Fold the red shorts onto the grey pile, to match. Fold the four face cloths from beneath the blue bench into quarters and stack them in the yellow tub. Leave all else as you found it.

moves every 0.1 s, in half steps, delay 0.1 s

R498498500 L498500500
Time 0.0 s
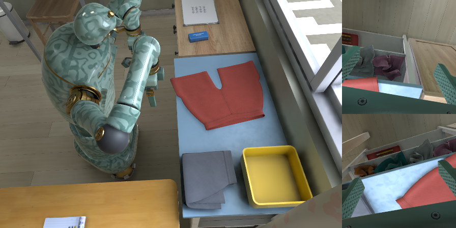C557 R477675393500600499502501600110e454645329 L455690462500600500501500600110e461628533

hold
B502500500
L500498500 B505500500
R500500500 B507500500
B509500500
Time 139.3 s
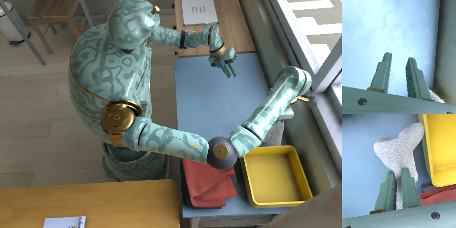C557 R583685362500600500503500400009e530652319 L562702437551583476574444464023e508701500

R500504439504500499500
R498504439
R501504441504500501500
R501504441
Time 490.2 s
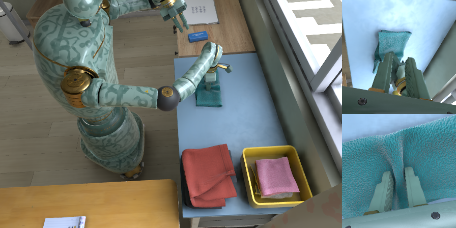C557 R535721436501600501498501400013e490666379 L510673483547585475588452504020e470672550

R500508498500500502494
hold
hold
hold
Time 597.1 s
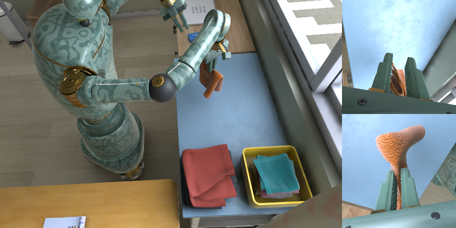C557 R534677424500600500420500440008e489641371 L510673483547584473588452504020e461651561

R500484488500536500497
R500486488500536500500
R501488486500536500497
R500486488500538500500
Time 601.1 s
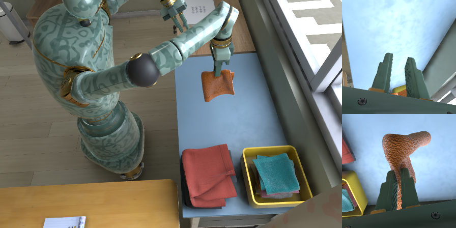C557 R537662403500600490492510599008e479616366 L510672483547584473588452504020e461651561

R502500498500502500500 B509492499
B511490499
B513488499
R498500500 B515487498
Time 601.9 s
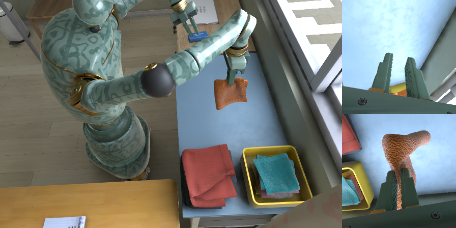C557 R548663392500600490493510599008e489616356 L522673472547584472588452503020e473651552

B521481498
B522480498
R498498500500500500497 B523480498
B523480498
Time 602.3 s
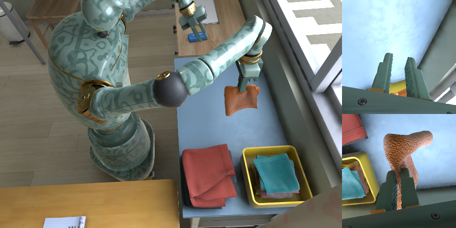C557 R557663384500600490494510599008e497616348 L532673464547584472588452503020e483651544

B522480498
B522481498
B521481498
B520482498
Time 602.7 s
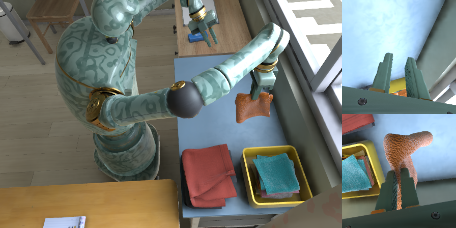C557 R566662375500600490494510599008e506616340 L541672455547584472588452502020e493651535

B520482498
B519484498
B517485498
B515486499
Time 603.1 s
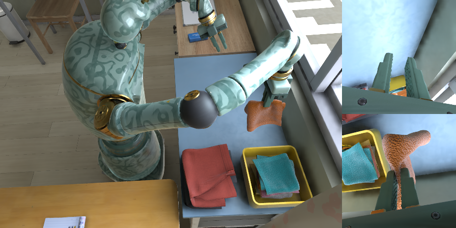C557 R574663367500600490494510599008e514616332 L550673447546584472588452502020e502651528

B514487499
B512489499
B510492499
B507494499
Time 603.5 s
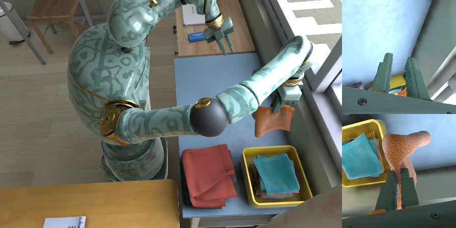C557 R580663362500600490495510599008e520616327 L556673442546584471588452501020e508651522

B505495499
R498498500 B503497500
hold
hold
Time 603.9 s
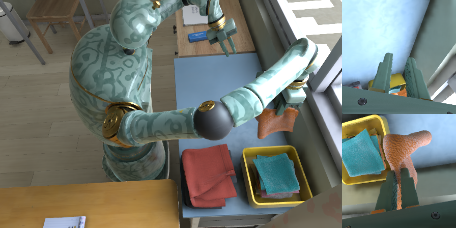C557 R582663360500600490495510599008e522616324 L557672440546584471588452501020e511651520

hold
hold
hold
hold
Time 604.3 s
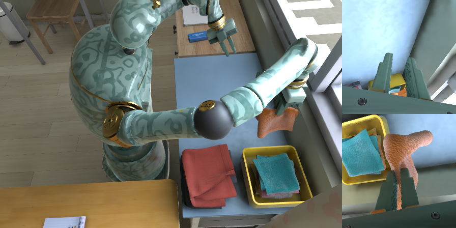C557 R581662360500600490495510599008e522616324 L557673440546584471588452501020e511651520

hold
hold
hold
hold
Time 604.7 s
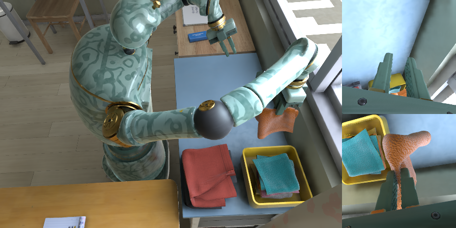C557 R581662360500600490495510599008e522616324 L557673440546584471588452501020e511651520

hold
hold
hold
hold
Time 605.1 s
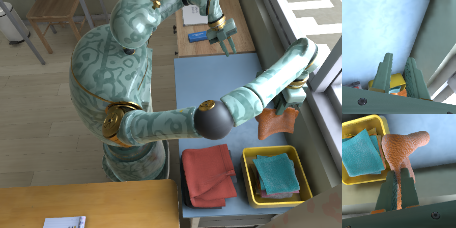C557 R581662360500600490495510599008e522616324 L557673440546584471588452501020e511651520

hold
hold
hold
hold
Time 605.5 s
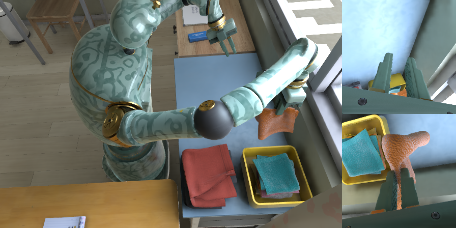C557 R581662360500600490495510599008e522616324 L557673440546584471588452501020e511651520

hold
hold
hold
hold
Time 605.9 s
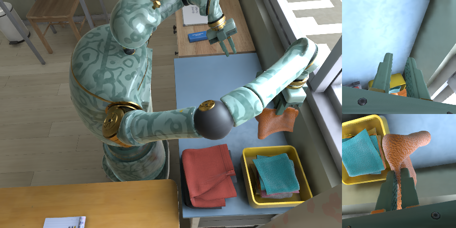C557 R581662360500600490495510599008e522616324 L557673440546584471588452501020e511651520

hold
hold
hold
hold
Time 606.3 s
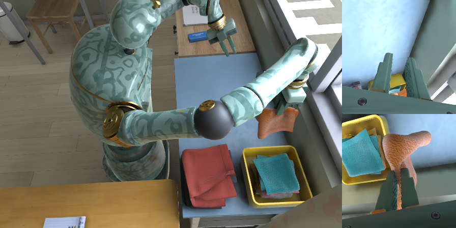C557 R581662360500600490495510599008e522616324 L557673440546584471588452501020e511651520

hold
hold
R500500474496502500500
R501502450490502500500
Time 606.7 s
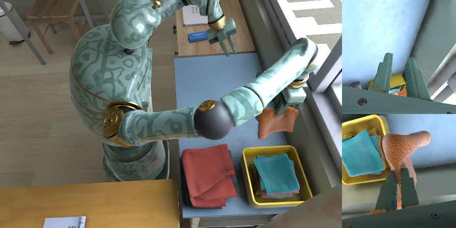C557 R581662360500599490495510599008e522616324 L557673440546584471588452501020e511651520

R503504436488502500500
R503504436488500498500
R503504436486500498500
R501502436486502500500
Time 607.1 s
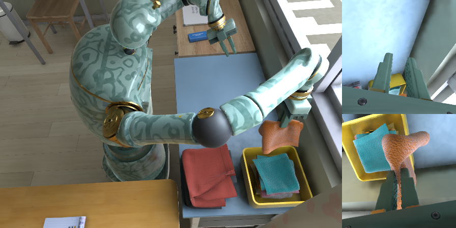C557 R582664347501598482495518598007e521617320 L557673440546584471588452501020e511651520

R501502436488502500500
R503502438488500500500
R503504438486500500500
R501504438486502500500
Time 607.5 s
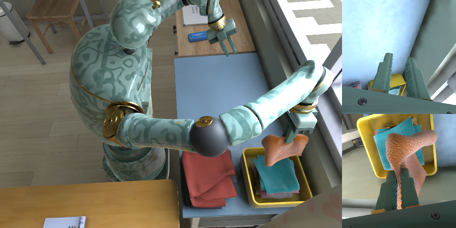C557 R583664334501596474496526596007e520617314 L557673440546584471588452501020e511651520

R501508440484502498500
R503510442482500498500
R503512446482500500500
R501514448480500500500
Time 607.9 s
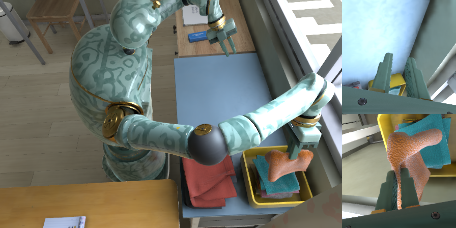C557 R584667322502593463497537593007e518619310 L557673440546584471588452501020e511651520

R501514446480500500500
R501514446480500500500
R503512446482500498500
R503512448482500498500
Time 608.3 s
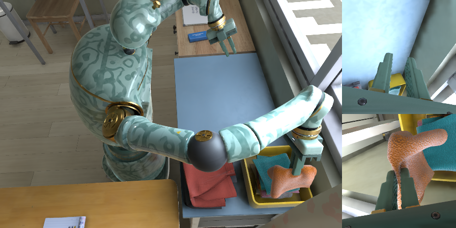C557 R585670311501587451497549587007e518621307 L557673440546584471588452501020e511651520

R500518456484500500500
R500522466486500500500
R500524472488500500500
R500524472488500500500
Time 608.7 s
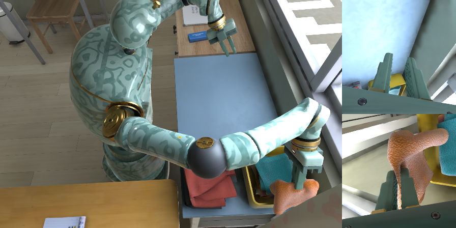C557 R585674302502582442497558582007e518624305 L557673440546584471588452501020e511651520

R500526472488500500500
R500524474488498500500
R500518488490498498500
R498512504
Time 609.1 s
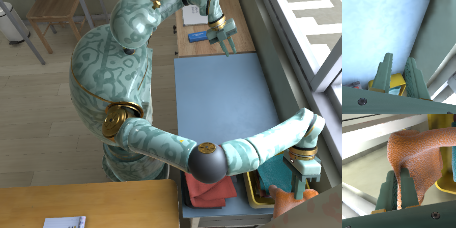C557 R586680296502577436496564577007e518628303 L557673440546584471588452501020e511651520

R498510514496500500500
R498510516
R500504520498500500500
R498498528
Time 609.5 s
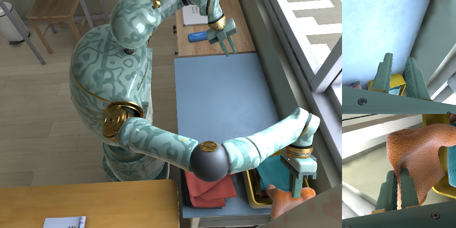C557 R585682299503575434497566575007e519629304 L557673440546584471588452501020e511651520

R498494532
R498494532
R498494532
R498496532
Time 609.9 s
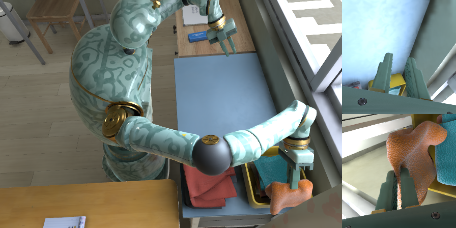C557 R585681305503575434497566575007e521627307 L557673440546584471588452501020e511651520

R498496530
R498498528502500500500
R498500528504500500500
R498502526504500500500
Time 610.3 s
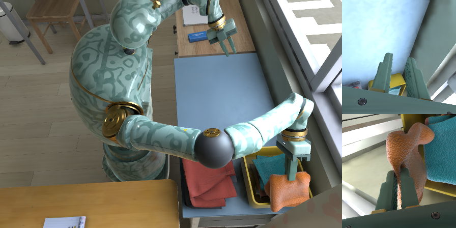C557 R585681312503576435497565576007e522626311 L557673440546584471588452501020e511651520

R498500526504500500500
R498500524504500500500
R498500516
hold
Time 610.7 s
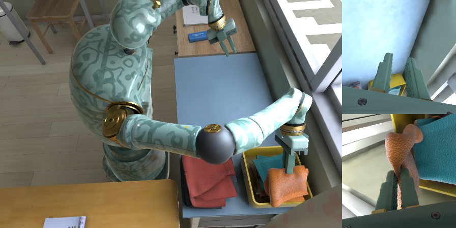C557 R585681317503578437497563578007e523625313 L557673440546584471588452501020e511651520

hold
hold
R500498500
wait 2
R498486494500498500500
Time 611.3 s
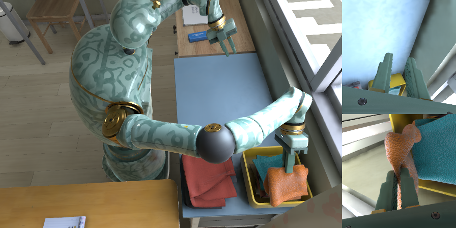C557 R585682317503578437497563578007e523625314 L557673440546584471588452501020e511651520

R498474488500496500500
R498468484
R498470484500496500500
R500470486500494500500
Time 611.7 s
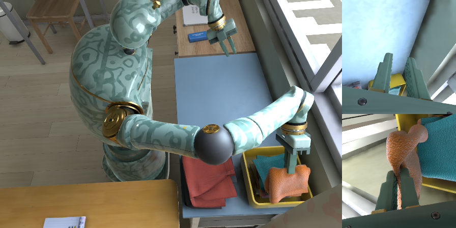C557 R585678315504578437495563578007e522624312 L557672440546584471588452501020e511651520

R500470484498494500500
R500472474498492500500
R498476464498490500500
R498478458498488500500
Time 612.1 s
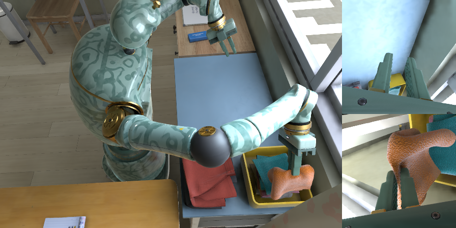C557 R585672311507578437492563577007e519622309 L557673440546584471588452501020e511651520

R500480458496488500500
R500488464498490500500
R500498468498492500500
R498502470498494500500
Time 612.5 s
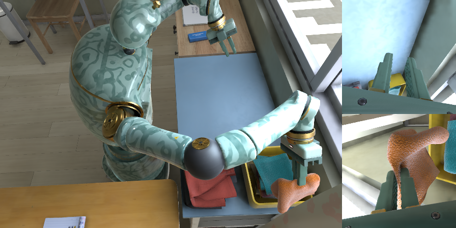C557 R585668303512577437486564575007e516622303 L557673440546584471588452501020e511651520

R498504470500494500500
R500504470500494500500
R500504472500494500500
R498502482
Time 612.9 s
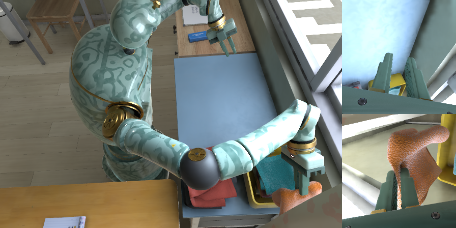C557 R586669297515577437483564575007e513625298 L557673440546584471588452501020e511651520

hold
hold
hold
hold
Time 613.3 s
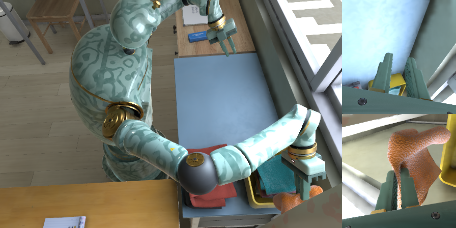C557 R586670294516577438482564574007e512626296 L557673440546584471588452501020e511651520

hold
hold
hold
hold
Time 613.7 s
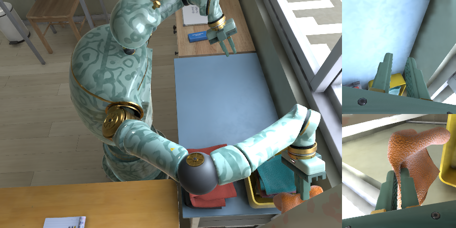C557 R586670294516577438482564574007e512626296 L557673440546584471588452501020e511651520

hold
hold
hold
hold
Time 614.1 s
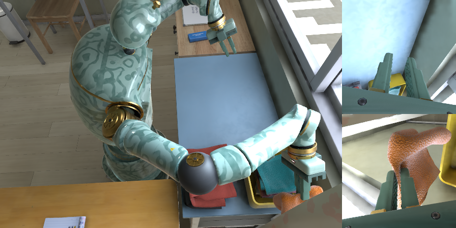C557 R586670294516577438482564574007e512626296 L557673440546584471588452501020e511651520

hold
hold
hold
hold
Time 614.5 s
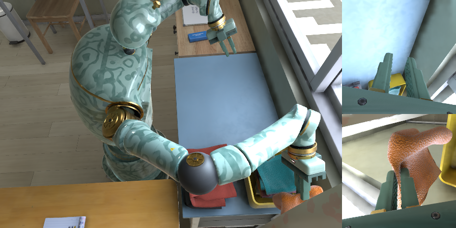C557 R586670294516577438482564574007e512626296 L557673440546584471588452501020e511651520

hold
hold
hold
hold
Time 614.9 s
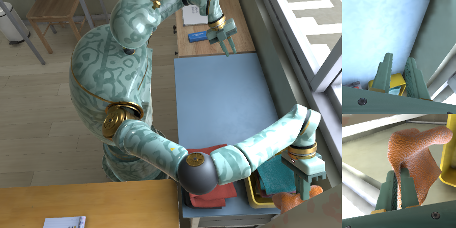C557 R586670294516577438482564574007e512626296 L557673440546584471588452501020e511651520

hold
R500506490
R500516478
R500520472
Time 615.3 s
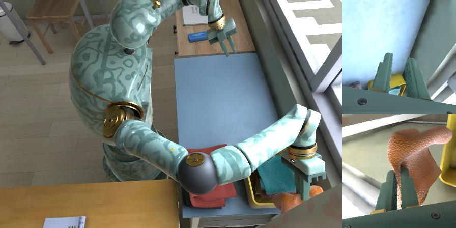C557 R586670294516576437482564574007e512626296 L557673440546584471588452501020e511651520

R500520476
R498524484
R498528492
R498530494
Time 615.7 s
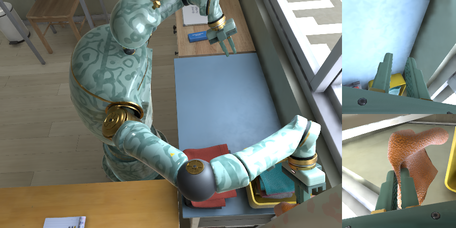C557 R586675289515577438482564574007e512630293 L557673440546584471588452501020e511651520

R498530496
R498522506498500500500
R498514514
R500510520498502500500
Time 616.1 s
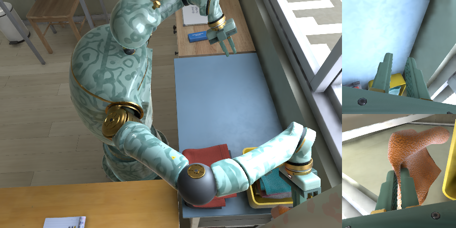C557 R586681288515576437482565574007e512632292 L557673440546584471588452501020e511651520

R498510520498504500500
R498506524498504500500
R498500526
R498498528500504500500
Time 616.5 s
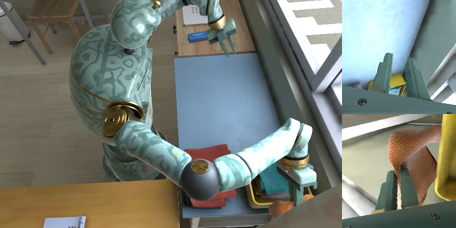C557 R586683293514575436484566574007e514632295 L557673440546584471588452501020e511651520

R498498530
R498498530500504500500
R498498530498504500500
R498498528500506500500
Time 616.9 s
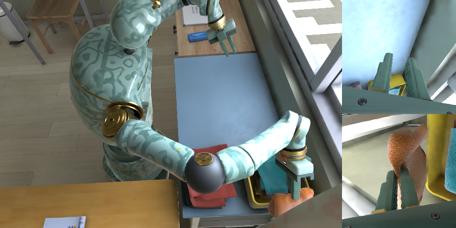C557 R585683299513575435486566574007e517630299 L557673440546584471588452501020e511651520

R500500528500504500500
R500498528500504500500
R498500530500504500500
R498498528500504500500
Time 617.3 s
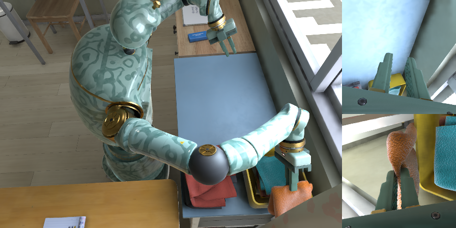C557 R585683305510575435488566574007e519629303 L557673440546584471588452501020e511651520

R498498526502504500500
R498498524504506500500
R498500524504506500500
R498500524502506500500
